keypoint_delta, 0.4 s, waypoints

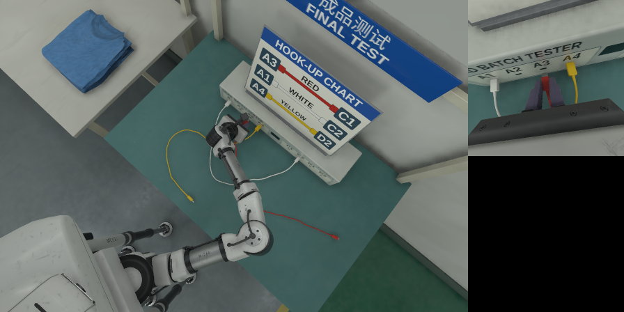R 41 1089 381, 44 76 49, 75 -1 -66, 15. Base. Camera 1141, 0 98 22, 100 0 0

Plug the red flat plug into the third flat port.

R506501505509498493487499513 B500500500
